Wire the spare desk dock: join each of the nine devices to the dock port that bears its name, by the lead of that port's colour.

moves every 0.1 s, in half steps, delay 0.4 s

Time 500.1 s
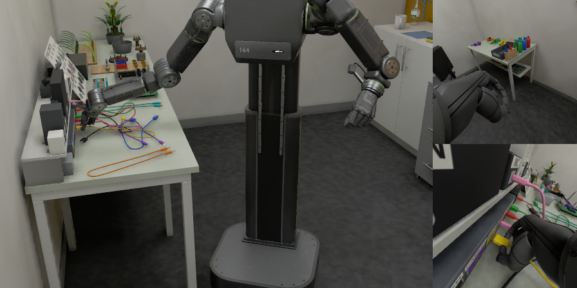C524 R355703740462592491475499597003t514527590i515549591m506538553r492536547l481535543e450642732 L590642586451587510519500598000t514464590i516454591m505463557r492465551l482466546e574549610

R492494498
R492494498499498502500
hold
hold
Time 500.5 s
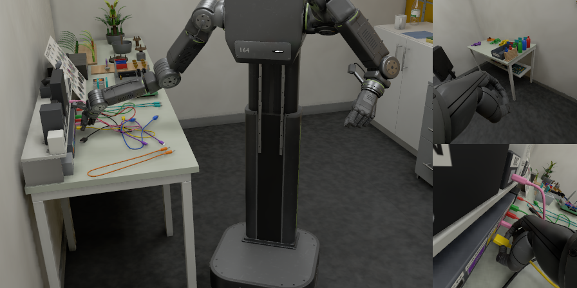C524 R355704740461592491475499597003t514527590i515549591m506538553r492536547l481535543e450642731 L591642586451587510519500598000t514464590i516454591m505463557r492465551l482466546e574549610

R495496496
Rt505525482i506476480
R495494496t505526481i506475479
R495492496
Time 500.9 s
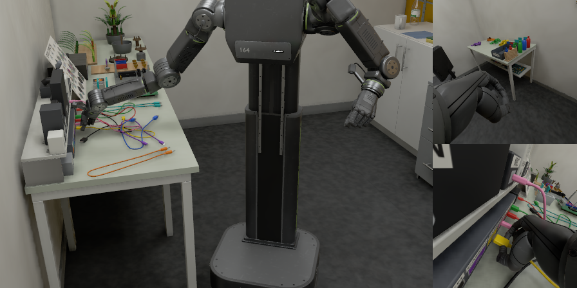C524 R355703740461592491475499597003t514527590i515549591m506538553r492536547l481535543e450642731 L591642586451587510519500598000t514464590i516454591m505463557r492465551l482466546e574549610

R491490495
R489492495
hold
hold
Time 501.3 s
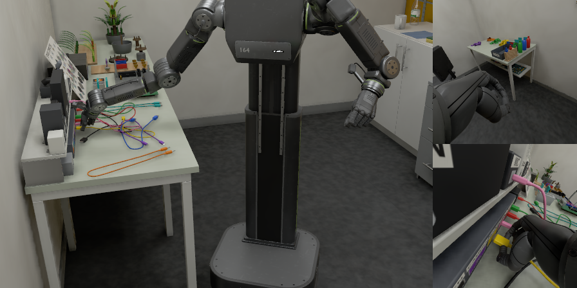C524 R355703740461592491475499597003t513528590i515549592m506538553r492536547l481535543e450642731 L591642586451587510519500598000t514464590i516454591m505463557r492465551l482466546e574549610

R492494493
hold
hold
R492494493501504504500
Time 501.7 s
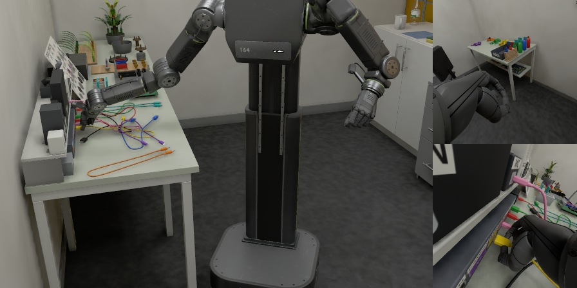C524 R354703740461592491475499597003t512529590i515550592m506538553r492536547l481535543e449641731 L591642586451587510519500598000t514464590i516454591m505463557r492465551l482466546e574549610

R492494491500510508500
R493494489498512508500
R493494489498510508500
R490494491498506506500
R488494490
hold
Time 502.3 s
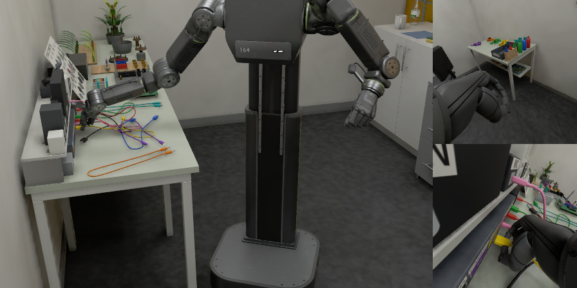C524 R354703740459591492479499598002t511529589i515550592m506538553r492536547l481535543e449642730 L591642587451587509519500598000t514464590i516454591m505463557r492465551l482466546e574549610

hold
hold
R488496490501500504500t508525482i507472477
R486496490500500508500
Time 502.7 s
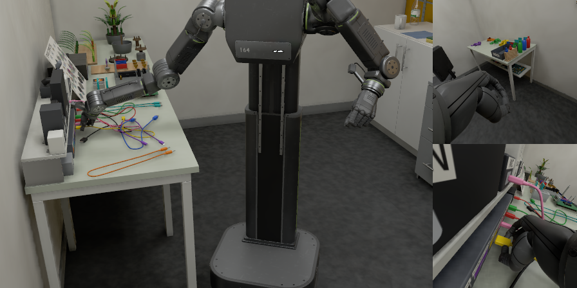C524 R354703740456590493483499599002t510530589i515551592m506538553r492536547l481535543e449642729 L591642587451587510519500598000t514464590i516454591m505463557r492465551l482466546e574549610

R484496489499498512500
R484494489497498512500
R486494490
hold
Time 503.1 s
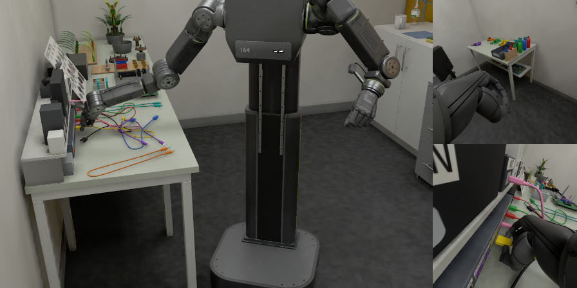C524 R353703739455589494484499599001t509531588i515552592m506538553r492537547l481535543e448642728 L591642587451587509519500598000t514464590i516454591m505463557r492465551l482466546e574549610

hold
R488494492501498502500
hold
hold
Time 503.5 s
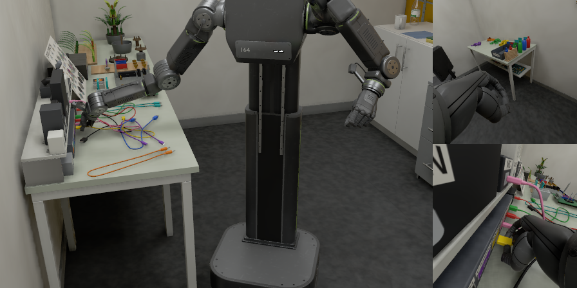C524 R353703739451587493484499599000t508532588i515553592m506538553r492537547l481535543e449643728 L591642587451587509519500598000t514464590i516454591m505463557r492465551l482466546e574549610

hold
R486494490499500502500
R487492488499504504500
R487492486499506504500
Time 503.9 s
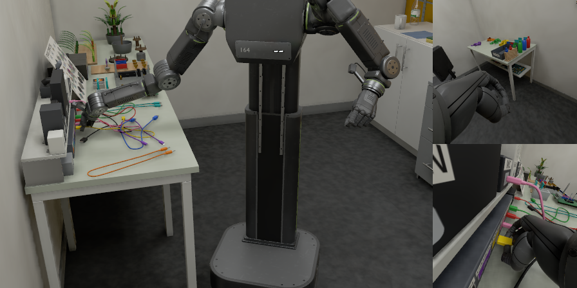C524 R353703739450587493484499599000t508532588i515553592m506538553r492537547l481535543e449643728 L591642587451587509519500598000t514464590i516454591m505463557r492465551l482466546e574549610

R487492486501506504500t511522484l500500499
hold
hold
R486492490499498502500
hold
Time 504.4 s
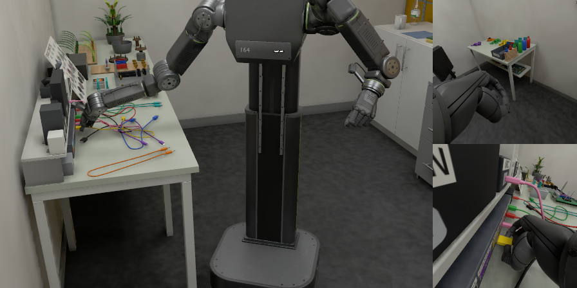C524 R353703739449586495489499599000t508533588i515554592m506538553r492537547l481535543e449643727 L591642587451587509519500598000t514464590i516454591m505463557r492465551l482466546e574549610

hold
R484492489501500498500
R483492487502502494500 Li500503499
hold
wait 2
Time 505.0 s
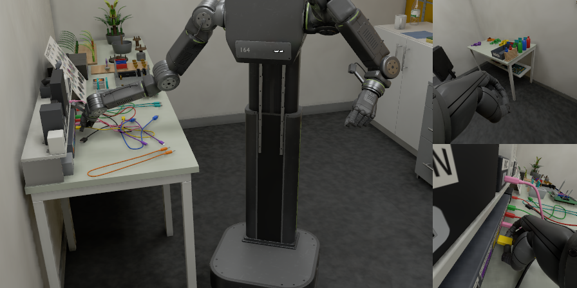C524 R353703739449586495489499599000t508533588i515554592m506538553r492537547l481535542e449643726 L591642587451587509519500598000t514464590i516454591m505463557r492465551l482466546e574549610

Li501502499
hold
Rt510521485i507470478
R495494494t509515491i506475484m500500502r500499501l501499502
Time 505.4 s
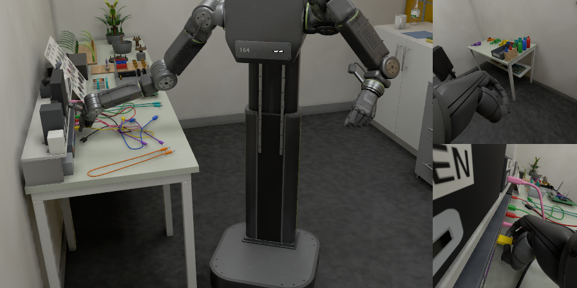C524 R352703738451587497491499600000t508533588i514554592m506538553r492537547l481535542e447642725 L591642587451587509519500598000t514464590i516455592m505463557r492465551l482466546e574549610

R500496500t506501499i502489495m500500505r500498505l501497503
Rt505491503i500501499m500498507l500499505
R501496498t505489503i500503499m500499507r500499504l500499506
R501498496t505489503i500503499r500499503
R502498499t502495500m500501503r500500504l501499502e500496508
R508488500t500499499r499500504l501500501e508500517
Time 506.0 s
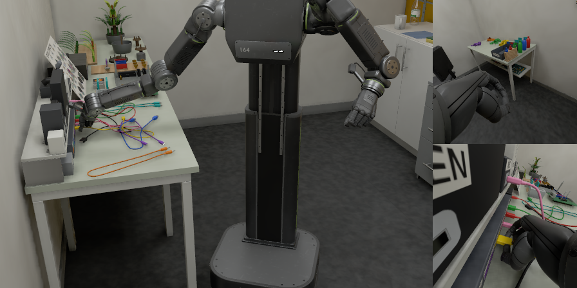C524 R352703738451587497490499600002t509531589i514554593m506537556r492535549l482533545e447642726 L591642587451587509519500598000t514464590i516455592m505463557r492465551l482466546e574549610

R516476503498498499500t499501499i500499498m499500502r499500505e520506525
R523472499498490499500
R531474493498480499500t500501500i500498499r500499500
R539476482499466502500r501500498
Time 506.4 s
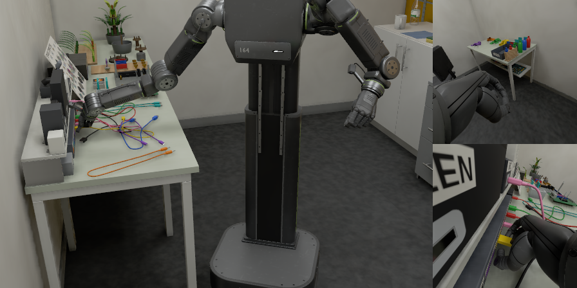C524 R352702738451587496490498599014t515521591i514559592m506537562r492534554l482533550e448642727 L591642586451587510519500598000t514464590i516455592m505463557r492465551l482466546e574549610

R543478473498456501500i500499501m500500499
R540490464498446499500r500500499
R532502455499444498500
R524512453501446496500e523486542
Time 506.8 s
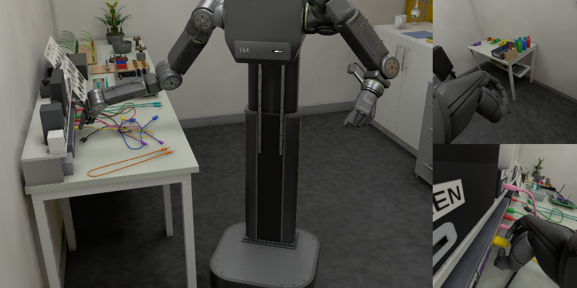C524 R356698737452587492482499598013t514522591i514557591m505536563r491534557l482533550e456645734 L590642586451587510519500598000t514464590i516455592m505463557r492465551l482466546e574549610

R517514457501454496500e511484534
R512512468501464498500e503486526
R508508479501476498500
R505504491500486500500
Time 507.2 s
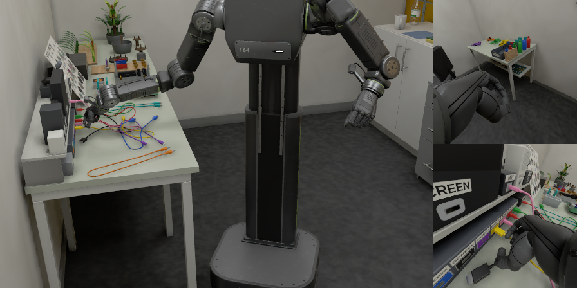C524 R363697729457587477452500588012t514522591i514557592m505536562r492534556l482533550e464644743 L591642586451587510519500598000t514464590i516455592m505463557r492465551l482466546e574549610

R503500497
hold
hold
R497502497501492498500t499496500i499504500
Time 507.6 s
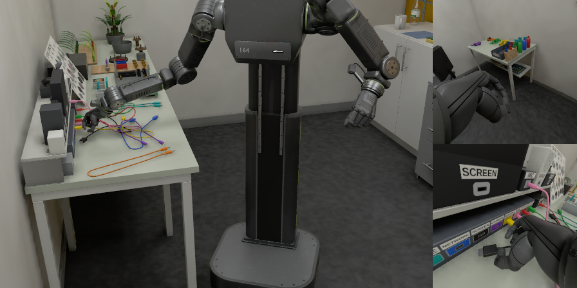C524 R365699723465588470435500576012t514522591i514557592m505536562r491534556l482533550e464642746 L590642586451587510519500598000t514464590i516455592m505463557r492465551l482466546e574549610

R493508494501484498500
R488514490503472497500
R486518490503466497500i500501500
R488524492503470497500t500499500
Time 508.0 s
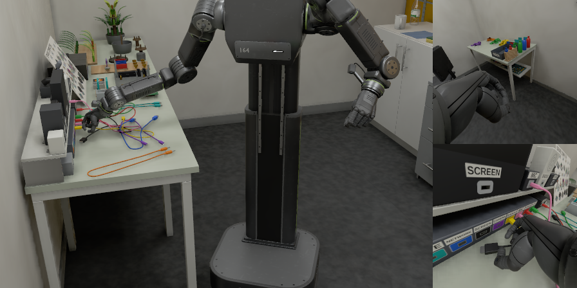C524 R365700723465588469433500574013t514522591i514558592m505536562r491534556l482533550e464642747 L590642586451587510519500598000t514464590i516455592m505463557r492465551l482466546e574549610

R491526495502478499500
R496526499500486500500
R500524500500492500500
R502516501
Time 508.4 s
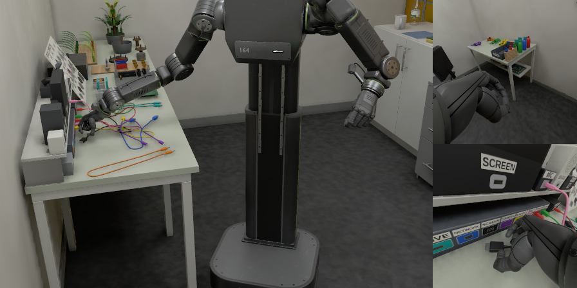C524 R363703721473590465421500561018t513518591i514561592m505536562r491534556l482533550e459639748 L590642586451587510519500598000t514464590i516455592m505463557r492465551l482466546e574549610

hold
hold
hold
R502500501500494500500t501505500i501495500
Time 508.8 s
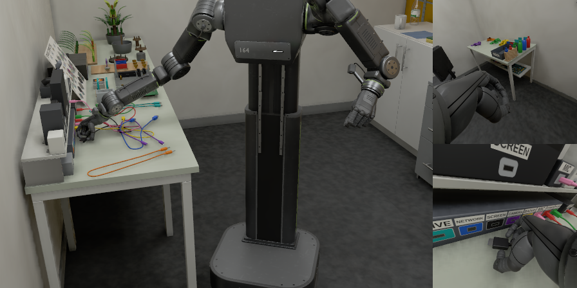C524 R362708720476590464417500556018t513518591i514561592m505536562r491534556l482533550e457638747 L590642586451587510519500598000t514464590i516455592m505463557r492465551l482466546e574549610

R501500498500490500500
R501500498500486500500i501495500
R501500498500488500500i500495500
Ri500495500
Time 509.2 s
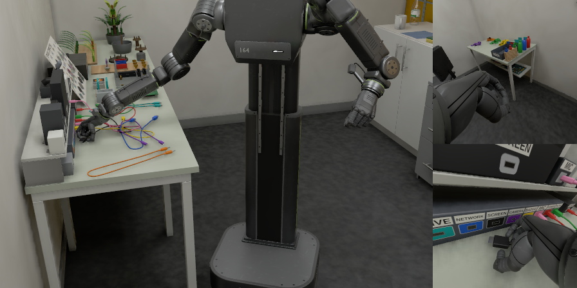C524 R362708720476590463416500555017t514519591i514560592m505536562r491534556l482533550e457638747 L590642586451587510519500598000t514464590i516455592m505463557r492465551l482466546e574549610

R500500500500496500500t499500500i499500500
Rt500505498i501494497m500500499r500500499l500500499
R502498499t501511496i502488495m500500497r500500497l500500498
R506490500499494502500t501515494i503485492
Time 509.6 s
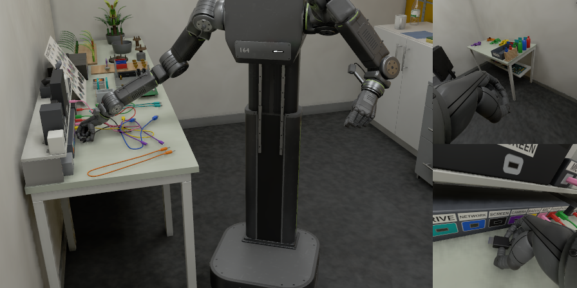C524 R362708720479590462413500549010t515522591i515554592m505536562r491534556l482533550e455636748 L591642586451587510519500598000t514464590i516455592m505463557r492465551l482466546e574549610

R515482498499488502500t501511496i502489495m500500497l501500498
R531480488498478499500t500506498i501493497m501500497r500500498l501500498
R546482478498468499500r500500498e503460545
R562482466500456500500t500507497m500500497r500500498l500500498e500448550
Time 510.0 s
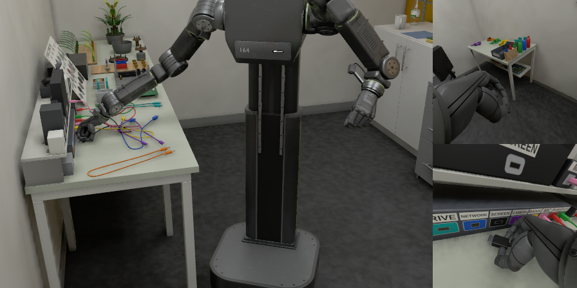C524 R362707719480590461411500546008t515524590i515552591m505536559r492533553l482533548e455636749 L590642586451587510519500598000t514464590i516455592m505463557r492465551l482466546e574549610

R573484457500446500500t501509496i502491495r500500498l500500498
R581490453500438500500t501510496i502490495m500500498r500500498
R583498454498436499500t501511495i503488494m500501498r500500498l500500498
R580502457498436499500t501513494i503487493r500501498l500501498
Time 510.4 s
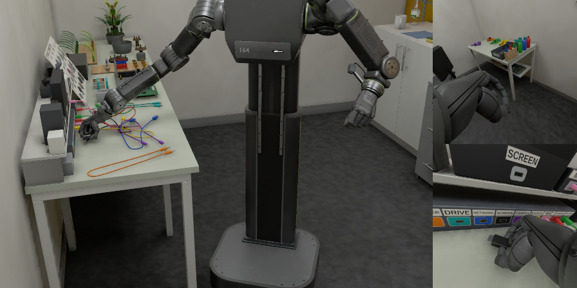C524 R369705716486590459405500531008t515524591i515552592m506536556r492533552l483533546e457630756 L590642586451587510519500598000t514464590i516455592m505463557r492465551l482466546e574549610

R575504460498438499500t501514493i502486492
R564506467499446498500m500501499r500501499
R552510474499458498500t502516492i497485491r500501499l500501499
R536514484499470498500
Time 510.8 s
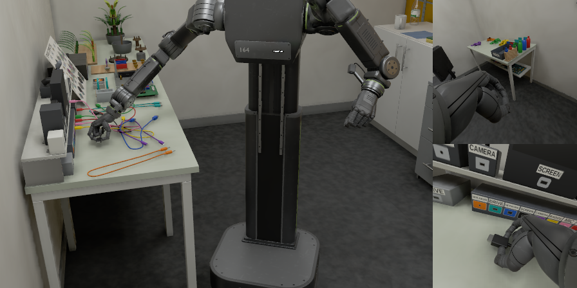C524 R384704708502590457400499494008t515524591i519552592m505537554r492533549l482533544e453618762 L590642586451587510519500598000t514464590i516455592m505463557r492465551l482466546e574549610

R521518492500480500500t502514493i498486492r500501499
R511512497t502509496i501490495
R504506499t501507497i500492496r499501499
Ri499492496
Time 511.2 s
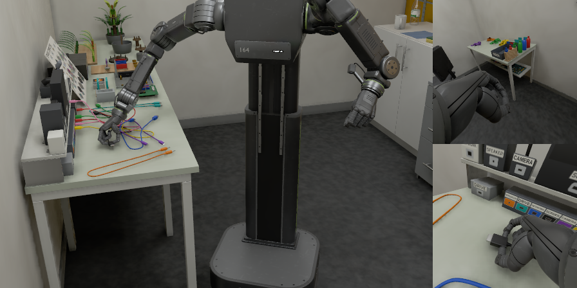C524 R394706703515590459406500466008t515524591i516552592m505538553r492535548l482535543e446612761 L590642586451587510519500598000t514464590i516455592m505463557r492465551l482466546e574549610

Li500501499
Rr500501500
Rt500506498i501494498
Rt500502499i500498499r500500499 Li500502499
